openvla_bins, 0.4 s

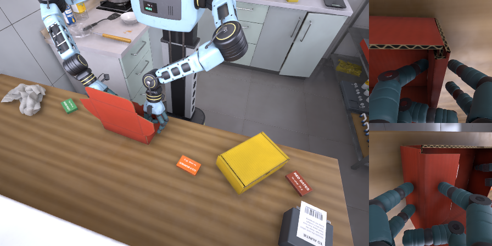R -325 -71 881, 47 72 51, 80 -11 -59, 33, tips 18 -31 131, 19 18 131, -19 -21 85, -19 -31 131. L -133 16 864, -7 83 55, 94 24 -25, 24, tips 18 31 131, 19 -9 131, -19 20 81, -19 31 131. Base. Camera 730, 1 -62 -79

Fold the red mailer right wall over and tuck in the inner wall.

130 140 140 126 74 189 60 128 128 128 128 122 128 128 128 128 128 128 128 128 128 128 128 128 128 48 128 128 128 128 128 128 128 128 128 128 128 128 128 128 128
